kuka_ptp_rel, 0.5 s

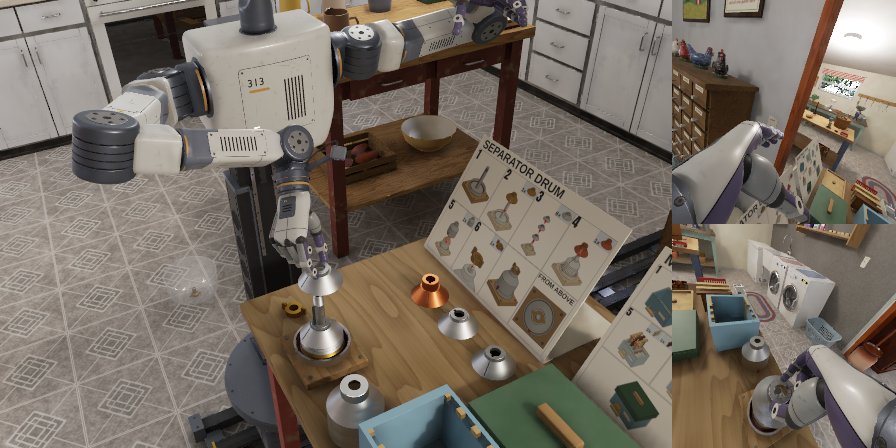R joints 103 29 -110 129 -126 94 -25, 483 -84 214, 27 25 -93, 70 -71 1, 19, tips 15 23 124, 15 69 125, 6 44 67, -10 41 60, -21 40 55. L joints 72 91 -11 144 73 -92 116, 390 329 556, 78 -35 -53, -53 -81 -24, 96, tips 15 12 123, 21 -106 124, 4 -106 125, -13 -107 122, -28 -104 102. Torso joints 763. Camera 1282 -403 913, -74 33 -58, 44 90 -5

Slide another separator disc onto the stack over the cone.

R: PTP_REL {A1 -3.32, A2 0.49, A3 -2.93, A4 -2.21, A5 -4.44, A6 -1.78, A7 0.94}
R: GRIP(3.6)
L: PTP_REL {A1 0.17, A2 -1.01, A3 0.32, A4 0.06, A5 -0.22, A6 -1.11, A7 -0.12}
